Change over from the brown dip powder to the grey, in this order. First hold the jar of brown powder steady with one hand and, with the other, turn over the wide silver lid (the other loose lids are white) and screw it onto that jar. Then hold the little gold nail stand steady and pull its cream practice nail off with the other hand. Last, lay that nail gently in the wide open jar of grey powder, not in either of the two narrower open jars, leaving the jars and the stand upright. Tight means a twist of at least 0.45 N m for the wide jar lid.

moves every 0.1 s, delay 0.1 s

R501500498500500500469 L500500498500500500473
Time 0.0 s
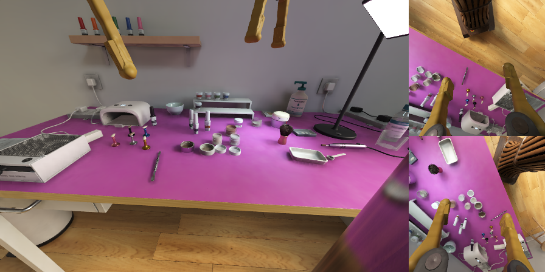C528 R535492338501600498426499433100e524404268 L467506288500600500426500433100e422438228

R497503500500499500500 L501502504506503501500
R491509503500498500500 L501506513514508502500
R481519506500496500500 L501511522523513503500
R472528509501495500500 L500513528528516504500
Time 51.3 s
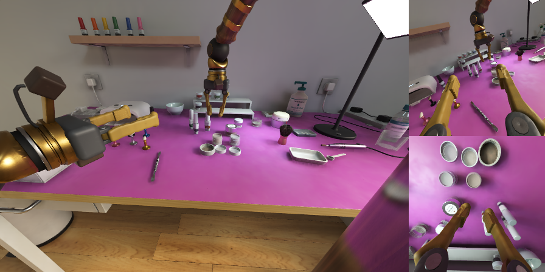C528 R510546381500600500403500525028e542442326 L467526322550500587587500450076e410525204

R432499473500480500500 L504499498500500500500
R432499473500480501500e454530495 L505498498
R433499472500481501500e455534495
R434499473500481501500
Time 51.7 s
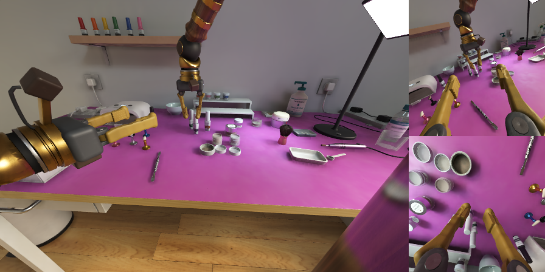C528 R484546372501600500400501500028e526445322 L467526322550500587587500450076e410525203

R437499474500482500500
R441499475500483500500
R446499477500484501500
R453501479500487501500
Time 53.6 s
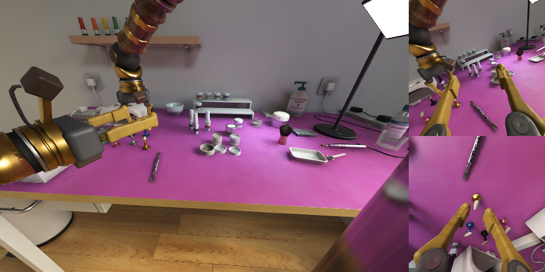C528 R448552359500600500405500468028e504462314 L467526322550500587587500450076e410525203

R507510492 L505499497
R507517492
R507525492499500499500
R507527492
R508525492
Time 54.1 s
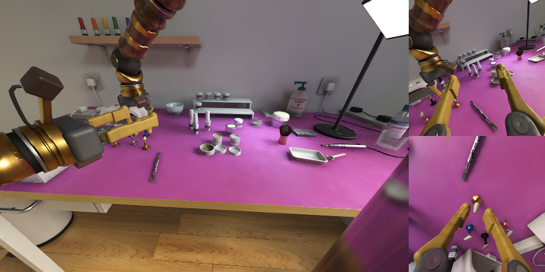C528 R448557359501600499405500468028e504467315 L467526321550500587587500450076e410525203

R508521491
R508516491500500499500 L504499498
R508512491
R508508491
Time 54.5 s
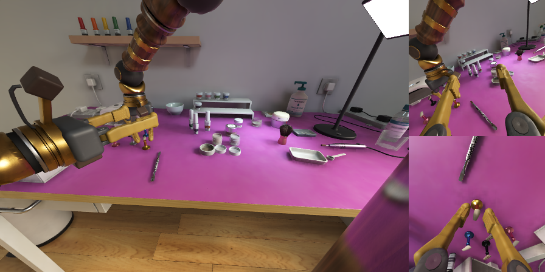C528 R448564359500600499405500468028e503471315 L467526321550500587587500450076e410525203

R508505491499500499479
hold
hold
hold
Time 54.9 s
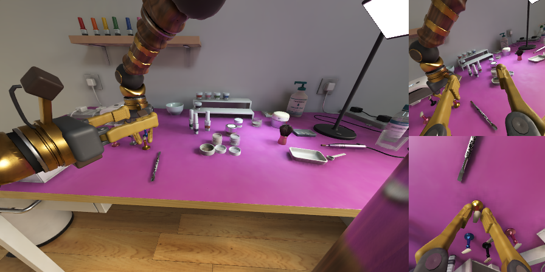C528 R448565359500600500405500469009e503472315 L467526321550500587587500450076e410525203

R509500490 L504499498500500500474
R508493490
R508482491499499499500
R507468492500496499500
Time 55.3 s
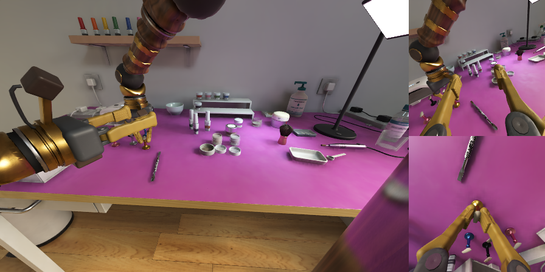C528 R448563359500600500405500469008e503470315 L467526322550500587587500450051e410525203

R508457491500493499500
R510447489500487500500
R516443484499481500500
R526447475499476499500
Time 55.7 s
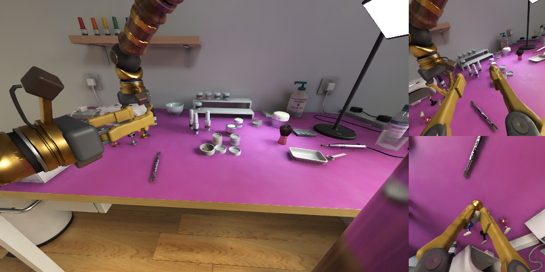C528 R448548359499600501408499461008e507455314 L467526322550500587587500450050e410525203

R534454467499474499500e525457500
R538460463500474499500e528459499
R538464464500476500500
R536469465500478500500
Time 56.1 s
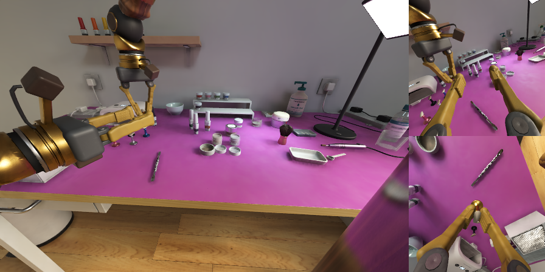C528 R458533349499600501422500437008e518435312 L467526322550500587587500450050e410525203

R533472467499480500500
R529476471500482499500
R525479475500484499500 L505499499
R521483479500487499500 L509499506
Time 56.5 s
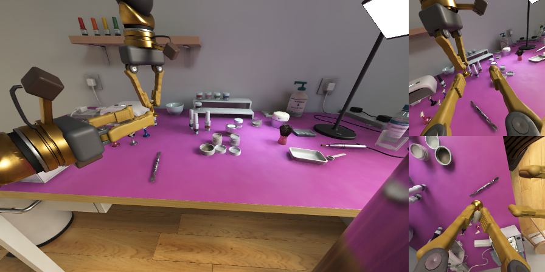C528 R468525340499600501438500421008e529423308 L467526322550500587587500450050e410525203

R518486483499490499500 L515499515
R514489488499493500500 L520499523
R510492491499495500500 L523500527
R507495494500497500500 L521499526499501500500
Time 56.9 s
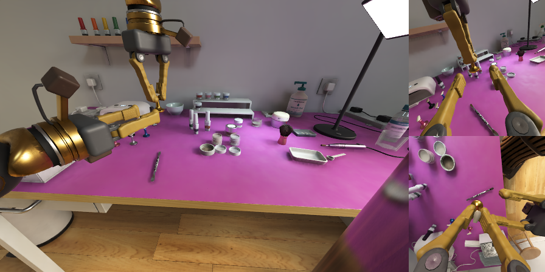C528 R473520335499600500448499415008e534419307 L471526327550500587587500450050e414526210

L519499522
L515499516
L512499510
L509499504
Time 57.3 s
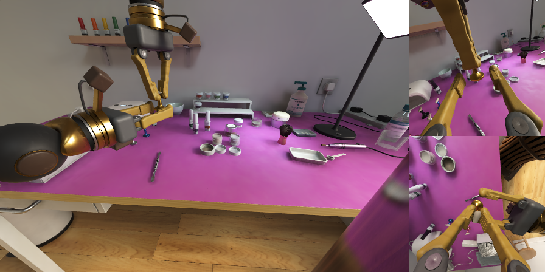C528 R474520334499600500449500414008e535419306 L475526334550500586586500450050e417524216

hold
L505499498
hold
hold
L504499498500500500489
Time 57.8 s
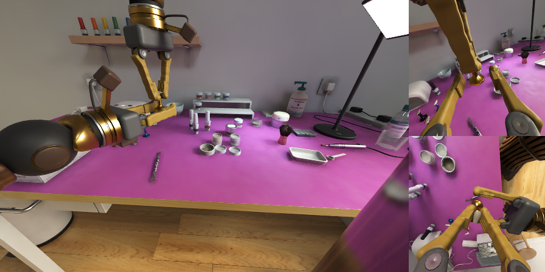C528 R474520334499600500449500414008e535419306 L476526336550501586586500450050e419524218

L503499498500500500461
hold
hold
hold
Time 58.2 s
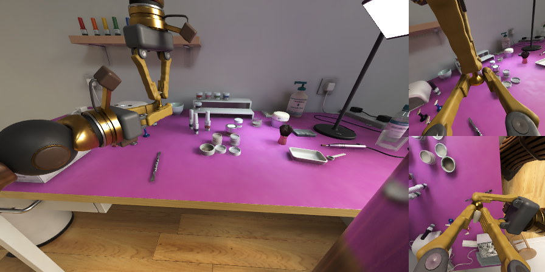C528 R474520334499600500449500414008e535419306 L476526337550501586586500450023e419523218

R501499498500500500516
hold
hold
hold
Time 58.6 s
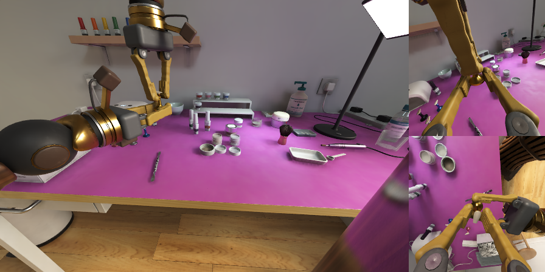C528 R474520334499600500449499414024e534419306 L476526337550501587587500450023e418523218

hold
R500495499
R499490500500499499500 L505500497499500498500
R496490502 L505499497494500489500
R493493503 L505499496487500477500
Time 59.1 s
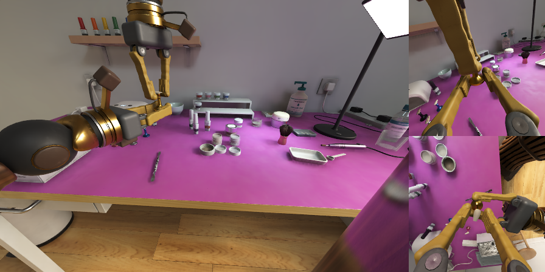C528 R474518334500600500450500413024e534418306 L476526336550500587587497450023e419524218

R489500505 L506498496479501463500
R486505507 L507498496473501454500
R486509507 L507498496470501449500
R488511507 L507497495470501449500
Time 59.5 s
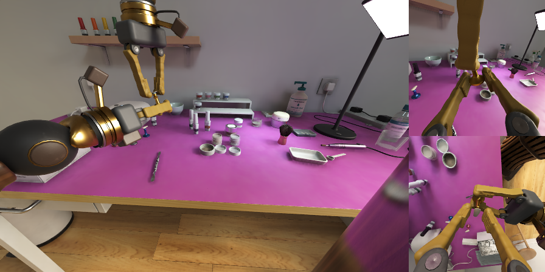C528 R470518336500600500450500413024e532420307 L476526336551500586576454455023e419524218

R491512505 L508496494473500455500
R494511503 L508496494477500463500
R497507501 L509496494485500476500
hold
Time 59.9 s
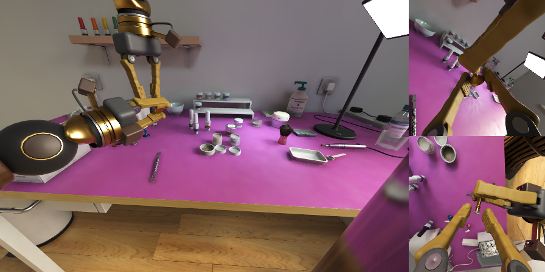C528 R467522338500600499450500413024e528424309 L476526337551500586542413475023e418523218

hold
L509495493499500499500
hold
R502499499501500500483
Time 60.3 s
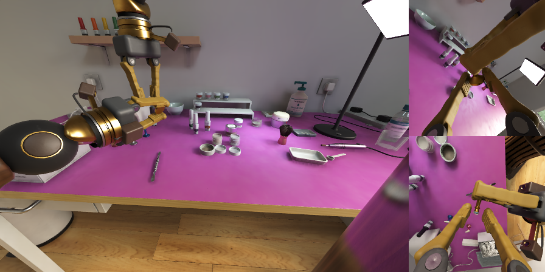C528 R466523338500600500450500413024e527425309 L476526337552500586536409479023e417521219

hold
hold
R501499498500500500500
hold
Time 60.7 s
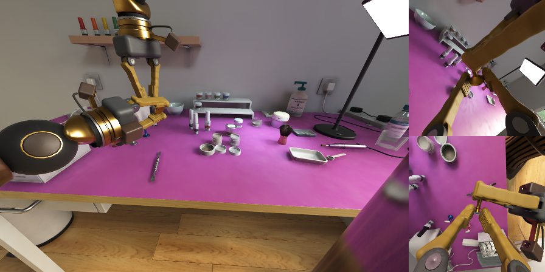C528 R466523338500600500450500413011e527424309 L476526337552500586536409479023e417521219

R501499498500500500496 L509495493
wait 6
L510494493
hold
hold
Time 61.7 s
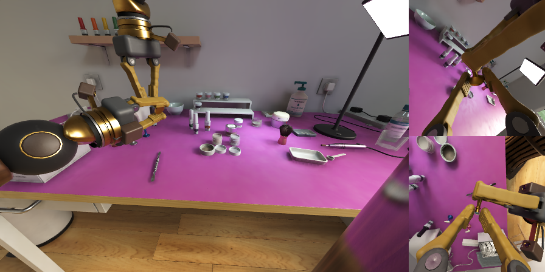C528 R466523338500600500450500413011e527424309 L476526337552500586536409479023e418522219

hold
L510494493500500500500
hold
hold
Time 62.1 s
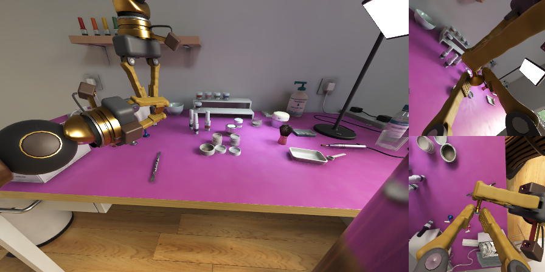C528 R466523338500600500450500413011e527424309 L476526337552500586536409479023e418522219

R499498500
R496497502
R494496503
R492495504
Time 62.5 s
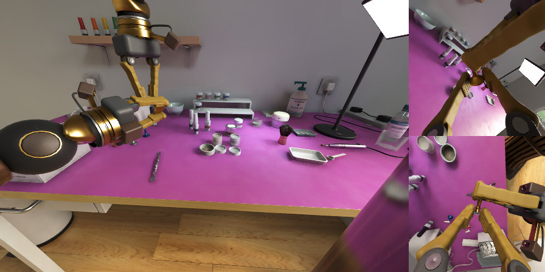C528 R466523338501600500450500413011e527425309 L476526337552500586536409479023e417521219

R491494505
R489493505
R488492506
R487491506
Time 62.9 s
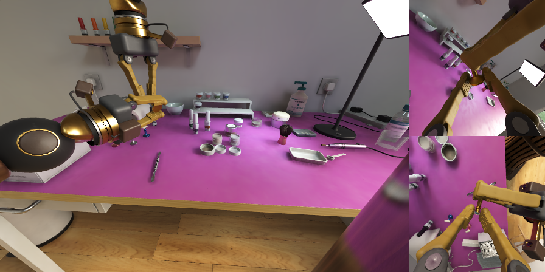C528 R465522339502600499450500413011e525426309 L474525337551500586536409479022e417521219

R486490507
R485489507
R485489508
R489491505
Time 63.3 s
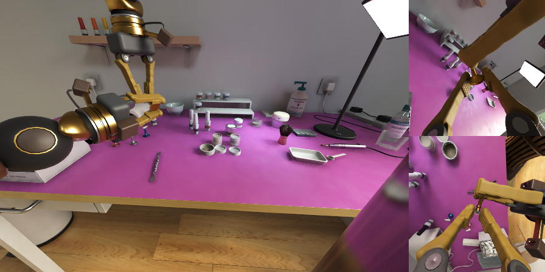C528 R462521341502600499450500413011e524427309 L474525337551500586536409479022e417521219

hold
hold
hold
hold
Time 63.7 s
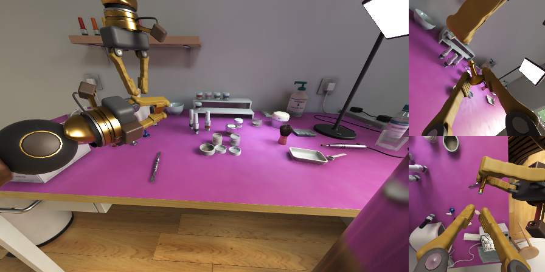C528 R459519343500600500450500413010e522428309 L476526336552500586536409478022e417522219

R507499507
R513499517
R522500530500498500500
R531501539501495500500e508528526 L509495494501500502500
R542505543502488499500e515527528 L509496494506499510500
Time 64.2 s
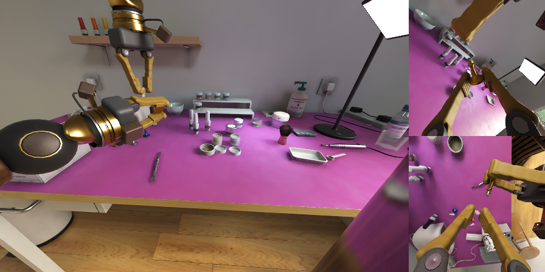C528 R461519348500600500451500413010e524429311 L476526337552500586536409478022e418522219

R551508543503482498500e521525528 L509496494511499519500
R558511540504477497500 L510496494516499527500
R562512537504474497500 L509496494519499532500
R563513535504473496500 L508497495521500534500
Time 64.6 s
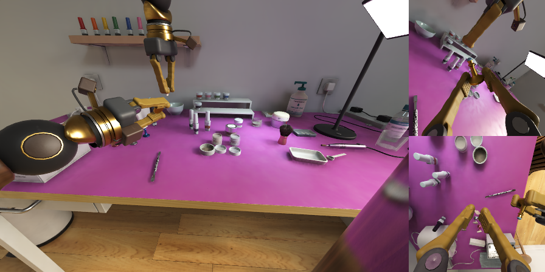C528 R478522363502600503470503405011e538432320 L476526337551500586554422468022e419525218

R564514534503473496500 L507498495521500535500
R564515534503474495500 L506498496521500535500
R564514534503474495500 L506498496520500535500
R564514534504473495500e525528517 L506498497520500535500
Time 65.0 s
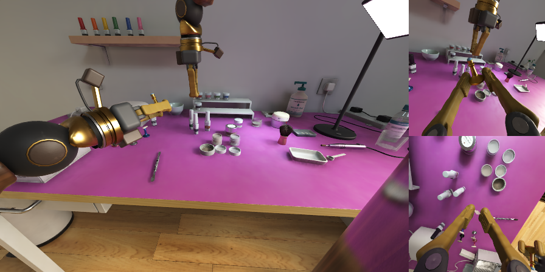C528 R498527375504600507500507400011e551436324 L476526336550500586579459454022e419524218

R564513533504473495500e525529516 L505498497519500533500
R564514533503473495500 L504499497514500524500
R564513533503474494500 L504499497508500513500
R564514533502474494500
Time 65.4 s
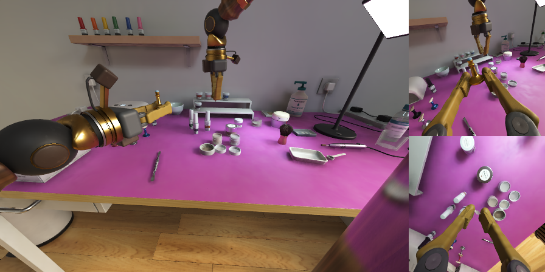C528 R518531387506599512530509405011e565441327 L476526336550500587587497450022e419524218

R564513533502474493500
R565513533502474493500
R565513532502474493500 L504500498500500500500
R564513531502474493500
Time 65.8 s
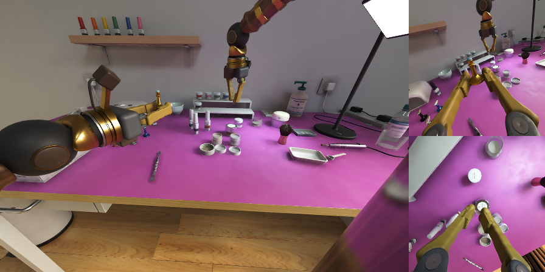C528 R538536398509598516557508418011e574449329 L476526336550500587587500450022e419524218

R562512530502475493500
R557511528502477493500
R551510524501479493500
R543512520501482494500
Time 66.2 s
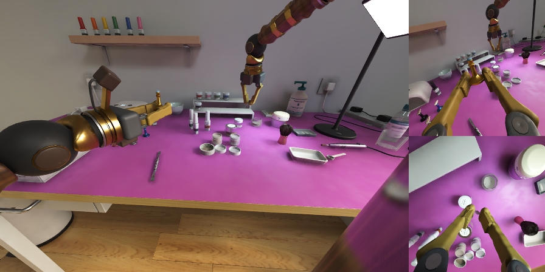C528 R558541409511597520578504437011e579457330 L476526337550500587587500450022e419524218

R536515515501486495500
R526518509
R517519504
R509516499
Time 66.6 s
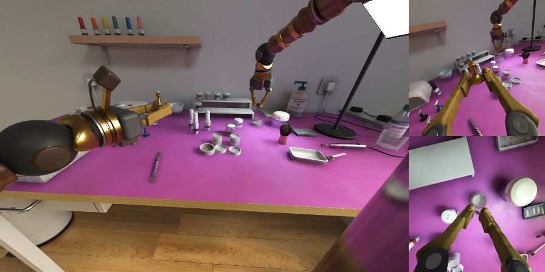C528 R568547415513597522586500449011e579464332 L476526337550500587587500450022e419524218

R504511497
R502505496
hold
hold
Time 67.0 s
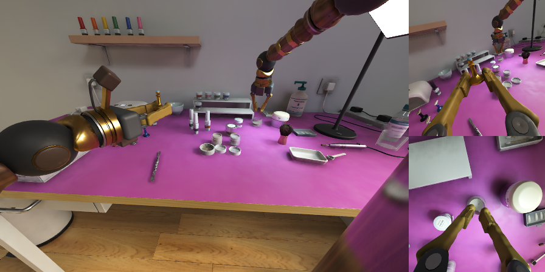C528 R569552416513597522587500450011e578467333 L476526336550500587587500450022e419524218

hold
R502497495
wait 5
R504504496
R506512496
